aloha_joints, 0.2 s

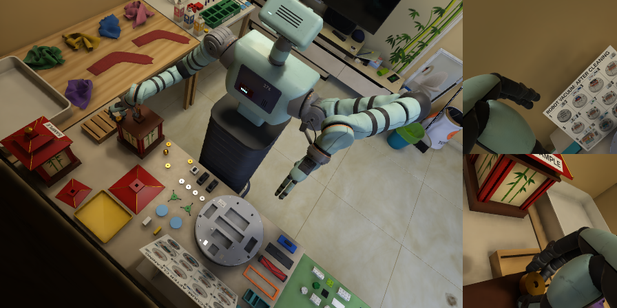R joints -5 30 6 104 30 -92 80, 372 -473 193, 0 1 -100, 63 -78 0, 22, tips 11 21 105, 20 55 106, 5 55 105. L joints 11 137 10 122 134 -61 58, 365 293 640, 1 0 -100, -100 -1 -1, 81, tips 13 10 103, 18 -89 104, 3 -90 105. Torso joints 440. Base. Camera 816 234 1320, -51 -15 -85, -59 77 22
[0.195, 2.398, 0.182, 2.124, 2.341, -1.066, 1.010, 1.00, 0.013, 0.010, 0.103, 0.018, -0.089, 0.104, 0.003, -0.090, 0.105, -0.079, 0.532, 0.103, 1.812, 0.525, -1.605, 1.398, 0.27, 0.011, 0.021, 0.105, 0.020, 0.055, 0.106, 0.005, 0.055, 0.105, 0.440, 0.000, 0.000, 0.000]

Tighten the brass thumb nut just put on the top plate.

[0.195, 2.399, 0.183, 2.125, 2.342, -1.065, 1.011, 1.00, 0.013, 0.010, 0.103, 0.018, -0.089, 0.104, 0.003, -0.090, 0.105, -0.161, 0.745, 0.042, 1.799, 0.738, -1.253, 0.979, 0.41, 0.012, 0.015, 0.105, 0.020, 0.063, 0.105, 0.005, 0.061, 0.105, 0.440, 0.000, 0.000, 0.000]
